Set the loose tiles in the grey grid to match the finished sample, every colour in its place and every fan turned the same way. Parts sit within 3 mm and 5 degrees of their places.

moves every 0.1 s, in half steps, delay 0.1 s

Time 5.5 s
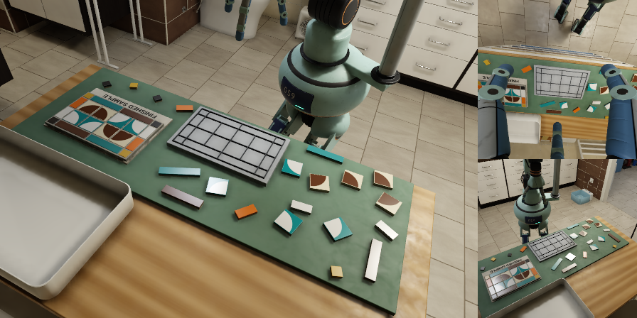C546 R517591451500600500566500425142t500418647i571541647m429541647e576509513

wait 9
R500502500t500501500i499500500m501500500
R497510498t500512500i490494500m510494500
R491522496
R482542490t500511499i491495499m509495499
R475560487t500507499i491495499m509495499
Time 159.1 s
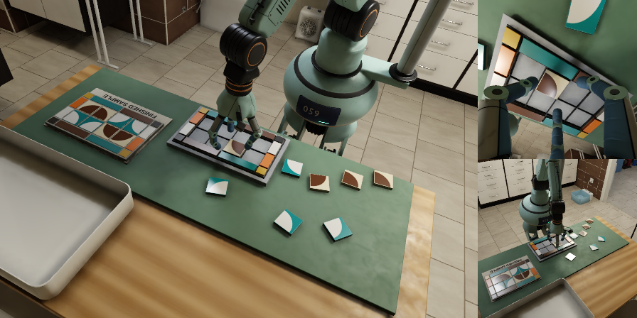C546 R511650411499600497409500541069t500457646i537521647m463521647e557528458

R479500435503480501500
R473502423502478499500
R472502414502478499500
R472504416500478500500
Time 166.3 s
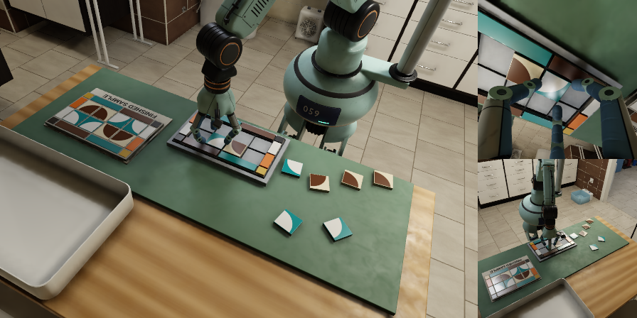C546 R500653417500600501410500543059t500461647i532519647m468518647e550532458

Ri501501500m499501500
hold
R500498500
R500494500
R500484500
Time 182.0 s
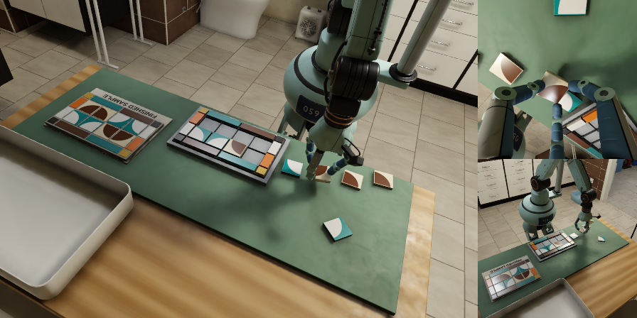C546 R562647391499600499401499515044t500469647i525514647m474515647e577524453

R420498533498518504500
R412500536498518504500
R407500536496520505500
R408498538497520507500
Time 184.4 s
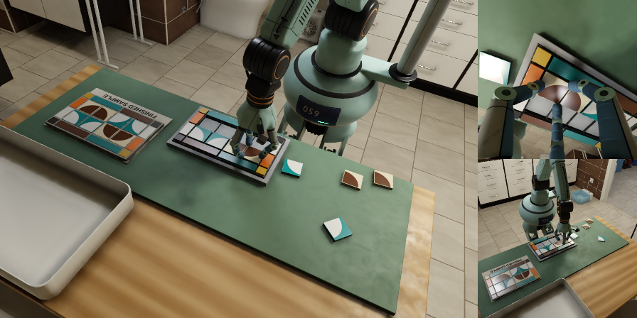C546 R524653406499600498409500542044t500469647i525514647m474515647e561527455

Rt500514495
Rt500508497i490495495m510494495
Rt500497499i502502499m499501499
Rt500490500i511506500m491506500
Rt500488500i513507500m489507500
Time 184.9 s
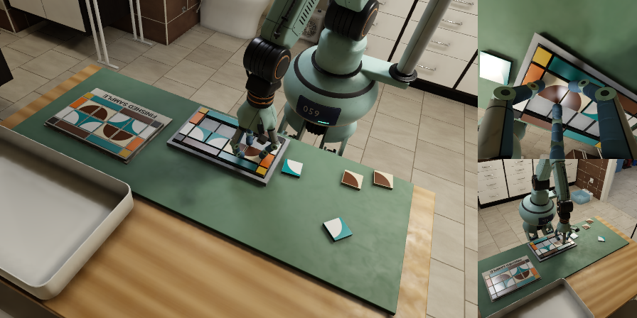C546 R524653406499600498409500542045t500468646i525514646m474515646e561527455

hold
Rt500496500i505503500m495502500
Ri501501500m499500500
hold
R500496500
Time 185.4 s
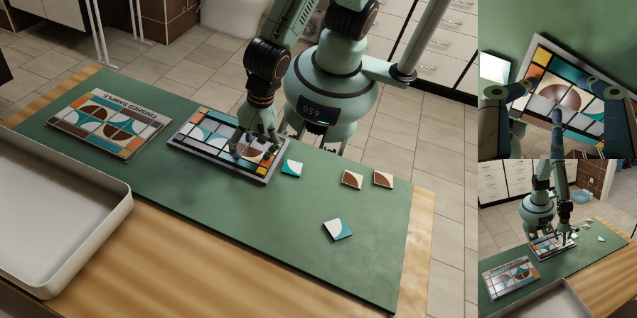C546 R524653406499600498409500542069t500457646i537521647m463521646e561527455

R500492500
R500486500
R500480500
R500486500
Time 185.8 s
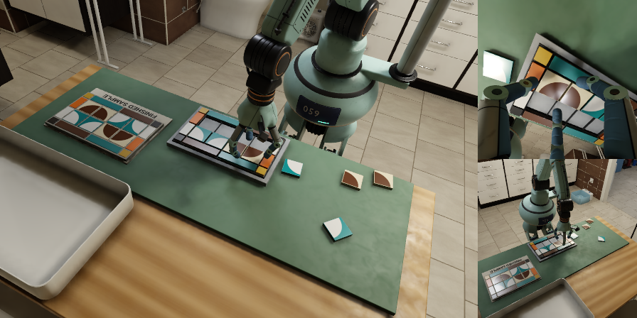C546 R524650406499600498409500542069t500457646i537521647m464521646e562526457

hold
hold
R512500497
R529500494
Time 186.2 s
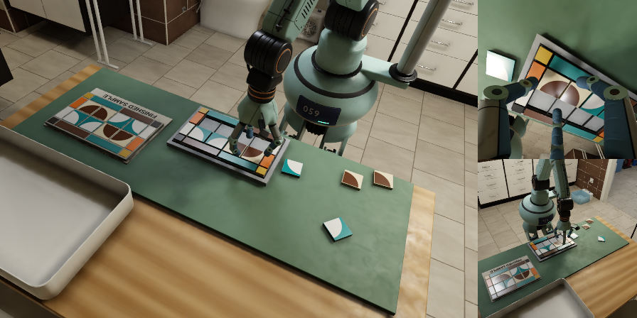C546 R525650406499600498409500542069t500457646i537521647m464521646e563526457

R555500490500498500500
R580502485
R601500480502498499500
R611500478
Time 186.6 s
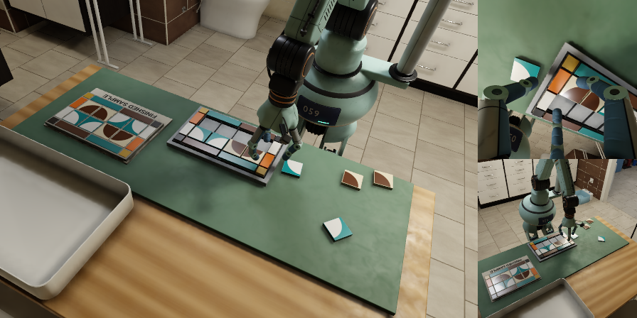C546 R541650403499600498409499541069t500457646i537521647m464521646e570523457

R616502478
R614502479
R614502479501500497500
R614502479
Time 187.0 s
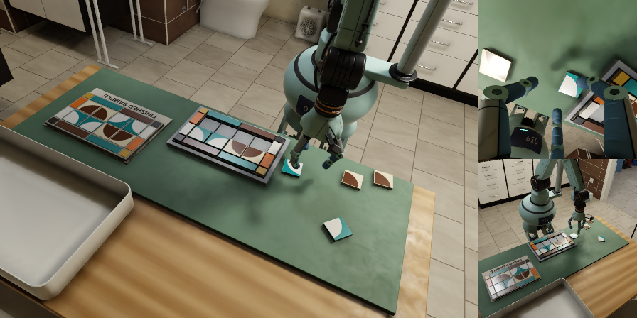C546 R563650399499600499409499541069t500457646i537521647m464521646e577522456

R607502478501498497500
R592504481
R565516488501500497500
R540528492
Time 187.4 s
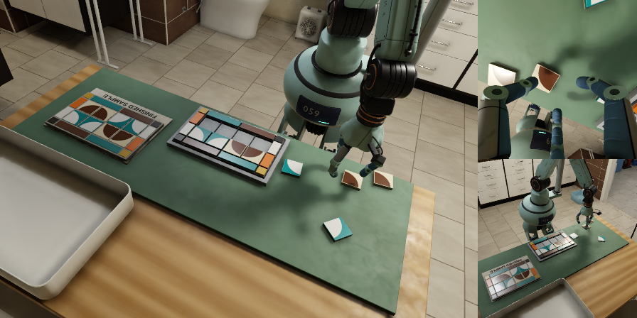C546 R586652395499600500409499540069t500457646i537521647m464521646e586523452

R517520497
hold
hold
hold
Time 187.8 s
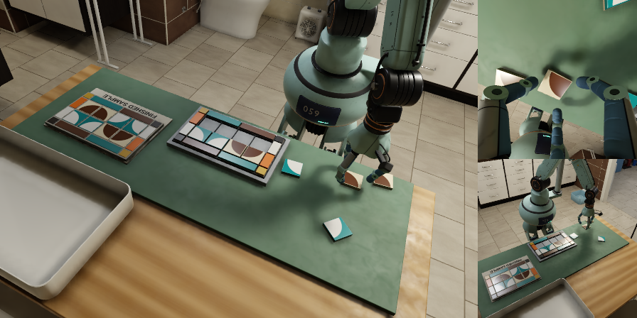C546 R588654395500600500409500541069t500457646i537521647m464521646e586524450

R497512499500498500500t500505500i496498500m504498500
R494522499500496500500
R496518500i496498500m504498500
Rt500505500i496497500m504498500
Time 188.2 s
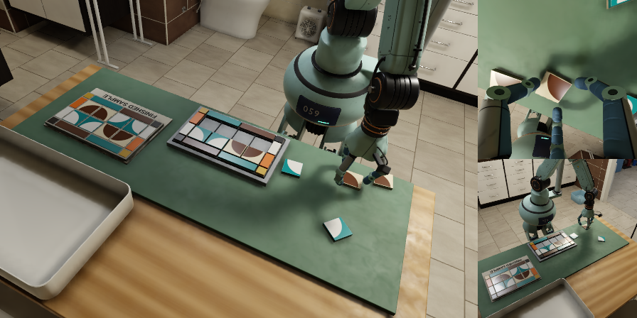C546 R587658394500600500408500539061t500462646i533519647m467519647e586526448

Rt500505500i496497500m504498500
Rt500499500i496497500m504498500
Rt500498500i496498500m504498500
Ri496498500m504498500
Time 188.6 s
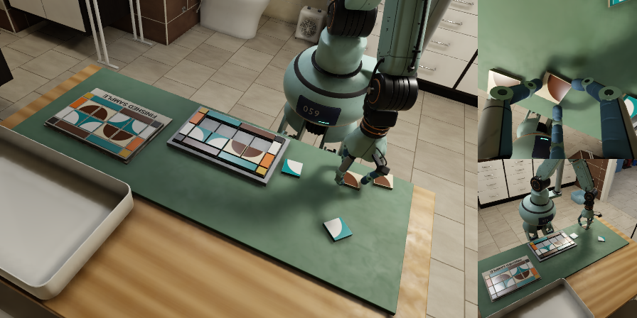C546 R587658395500600500408500539053t500464646i529517647m471517647e586526448

Ri496498500m504498500
Ri496498500m504497500
Ri495498500m504497500
Ri495498500m505497500
Ri495498500m505497500
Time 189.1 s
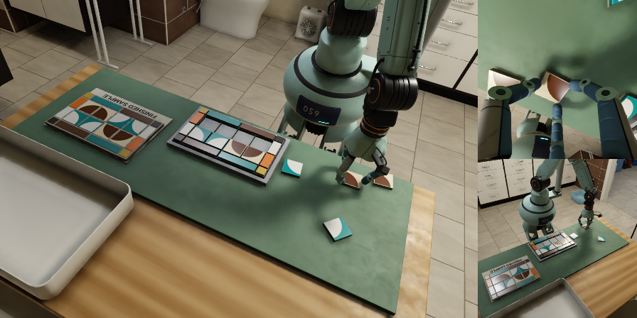C546 R587657395500600500408500539048t500463646i525514647m474514647e586526448

Ri498499499m502500499
Rt500504499i493497497m506497497
Rt500509498i488494495m512494495
Rt500513497i483491493m517491493
hold
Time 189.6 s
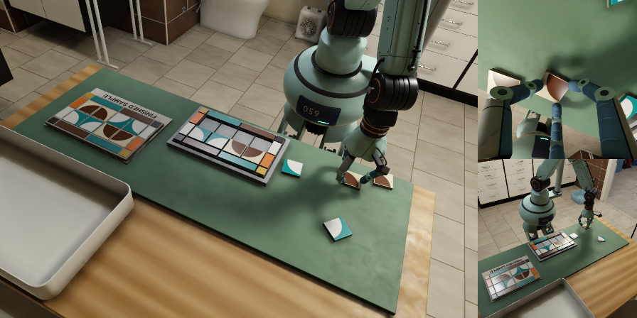C546 R587657395500600500408500539044t500468645i525513647m474513646e586526448

Rt500508498
Rt500506498i489494496m511495496
Rt500505499m506497499
Rt500498503i506503506m494503506
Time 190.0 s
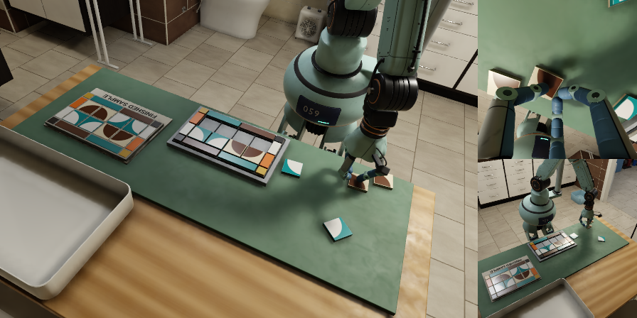C546 R587658395500600500408500539010t500478643i507504640m492504640e586526448

Rt500497504i506504507m494504507
Rt500498503i504503505m496503505
Rt500501502i499500502m501500502
Rt500502501i496498500m504498500
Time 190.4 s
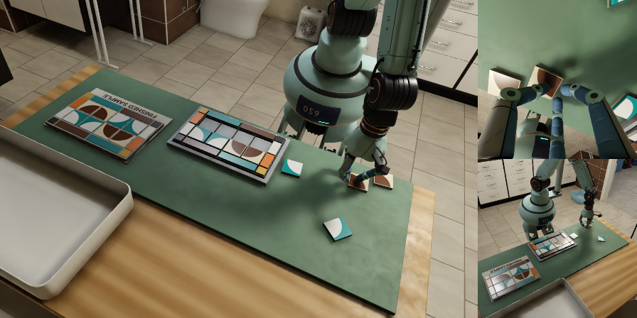C546 R587657395500600500408500539018t500478646i512507646m487508647e586526448

Rt500503501i496497500m504497500
Rt500504501i496497500m504497500
Ri496497500m504497500
Rt500505500i495498500m505497500
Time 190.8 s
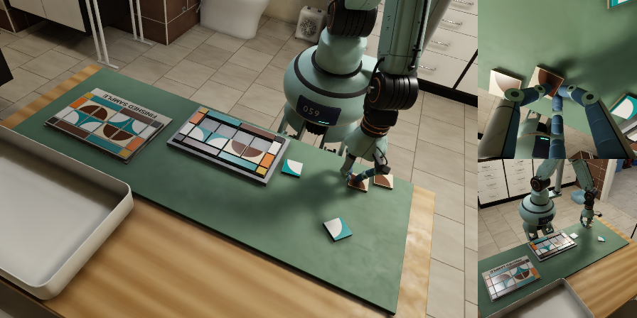C546 R588657394500600499408501539009t500481647i508504647m492505647e586525448

Rt500505500i496498500m505497500
R500500500500500500500t500505500
Rt500505500
Rt500505500i497499499
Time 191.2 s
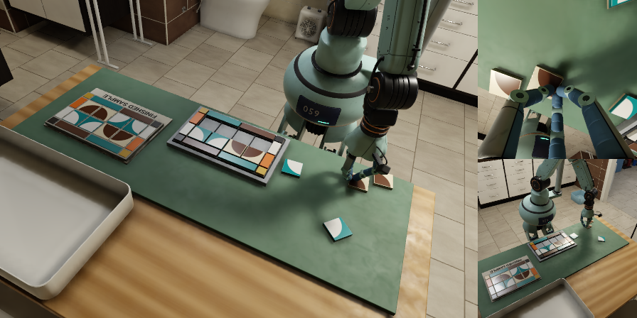C546 R588657394501600499408501539003t500486647i507503648m493504648e586525449

Rt500505500
Rt500497500i505504499m494504498
R500502500t500483499i516510498m484509498
R498506501t500473499i524515499m479512499
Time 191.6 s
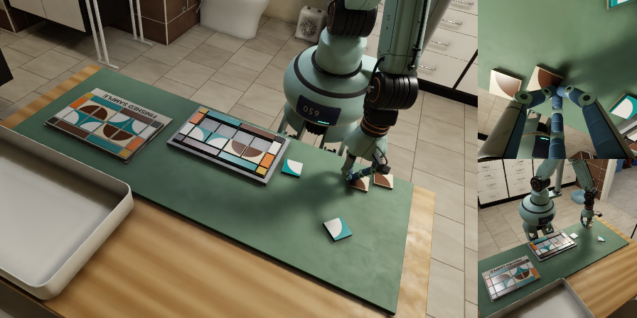C546 R588657394500600499408501539004t500488647i508504647m492505647e586525448

R498504501501500502500t500470499i526515500m474515500
Rt500472499
Rt500478499
Rt500486499
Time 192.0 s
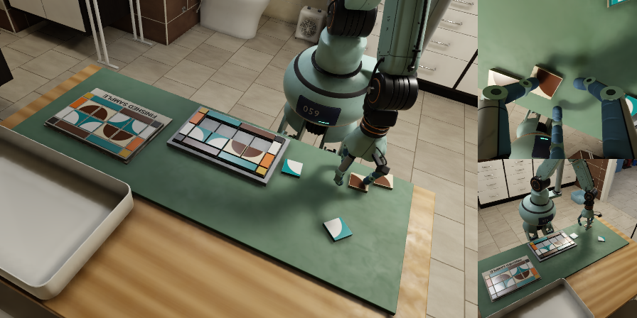C546 R587658395500600500408500539070t500452645i535520647m465520647e586526448

Rt500499501
Rt500508502
Rt500511502
hold
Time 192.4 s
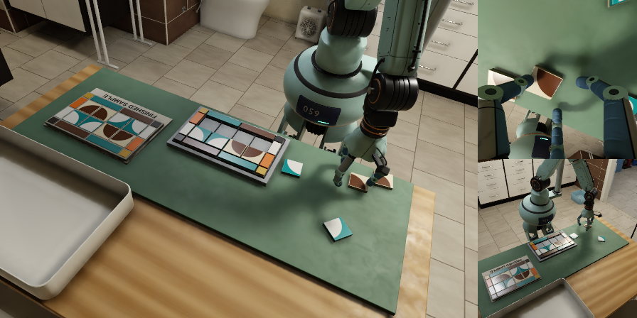C546 R587658395500600500408500539072t500452646i536521647m463521647e586526448

Rt500506500
hold
Rt500504500
hold
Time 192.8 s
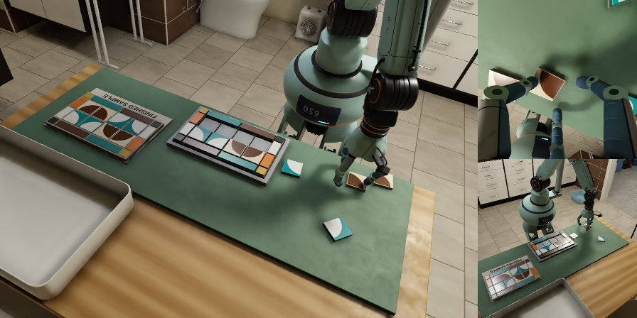C546 R587658395500600500408500539068t500458647i536521647m463521647e586526448

R500500500
R500498500
hold
R500498500
R500496500
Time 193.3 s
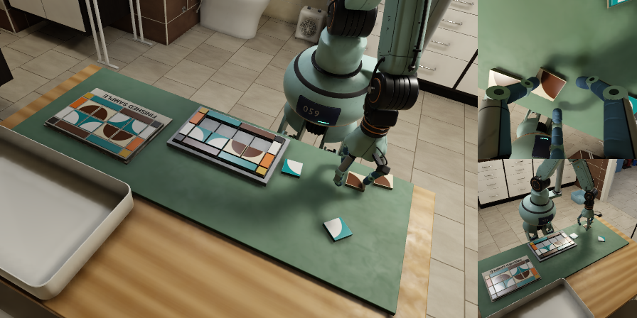C546 R587657395500600500408500539067t500459647i536521647m463521647e586526448

R500496500t500499500
R500496500
R500496500
R500496500t500499500
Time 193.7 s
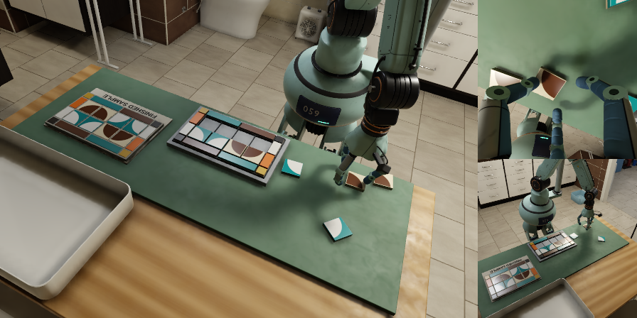C546 R587656395500600500408500539067t500459647i536521647m463521647e586525449

hold
R500498500
R500496500
R500496500
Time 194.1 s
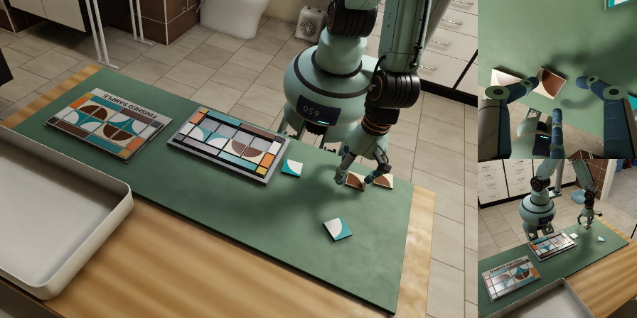C546 R587656395500600500408500539068t500458647i536521647m463521647e586525449

R500496500
hold
hold
hold
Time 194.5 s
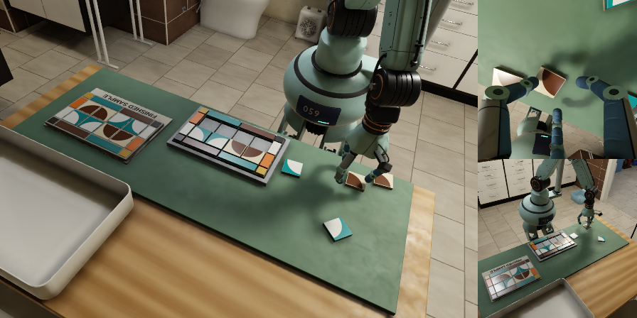C546 R587655395500600500408500539068t500458647i536521647m463521647e586525450

R510504496
R517506494500498500500
R513510494
R503514498
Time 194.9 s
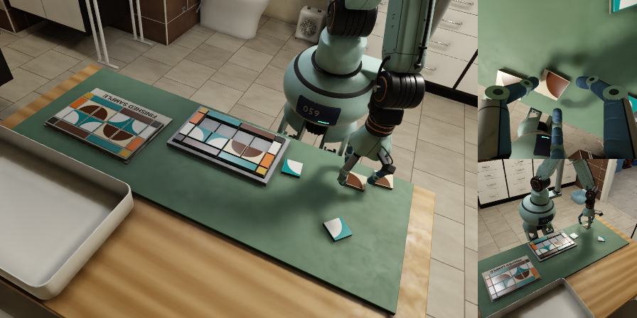C546 R590656394500600500407500538068t500458647i536521647m463521647e587525449

R500510500
R500504500
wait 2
Rt500505500i495498500m504498500
hold
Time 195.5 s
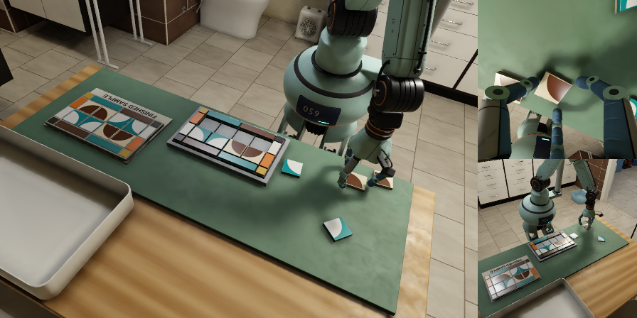C546 R590658394500600500407500538068t500458647i536521647m463521647e587526447

Rt500505500i495497500m504498500
Rt500506500i495497500m504498500
Ri495497500m504497500
Rt500506500i495497500m504497500
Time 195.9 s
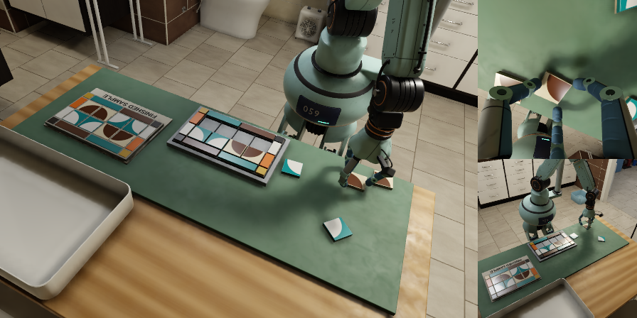C546 R590658394500600500407500538057t500464647i531518647m467519647e587526447

Rt500506500i495497500m504497500
Rt500506500i495497500m505498500
Rt500506500i495497500m505498500
Rt500506500i499499500m505498500
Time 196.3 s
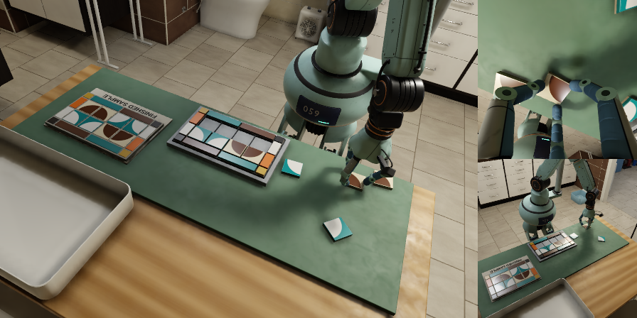C546 R590658393500600500407500538046t500470647i526515647m472516647e587526447

Rt500506499m501500499
Rt500503499i495497498m504498499
Rt500507497i489494496m510494496
Rt500512495i483491493m516491494
Rt500514495i481490492m518490493
hold
R498502501
R498500501
